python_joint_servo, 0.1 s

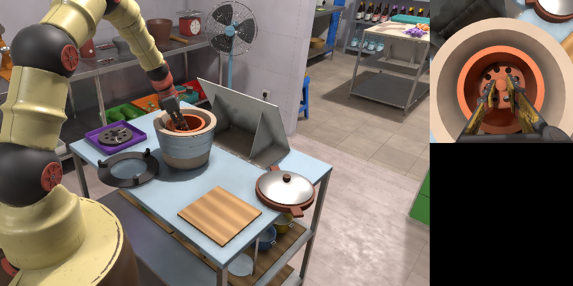R joints -28 35 21 83 -30 37 -86, 672 250 926, 26 -21 -94, -67 -74 -2, 27. Torso joints 268. Base. Camera -97 -590 1569, 64 57 -52, 67 -74 1
arm.servo_j([-0.494, 0.608, 0.363, 1.447, -0.529, 0.651, -1.497])
arm.gripper.move(0.027)
torso.move(0.268)
base.move(0.000, 0.000, 0.000)

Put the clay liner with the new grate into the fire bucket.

arm.servo_j([-0.494, 0.608, 0.365, 1.448, -0.530, 0.649, -1.495])
arm.gripper.move(0.046)
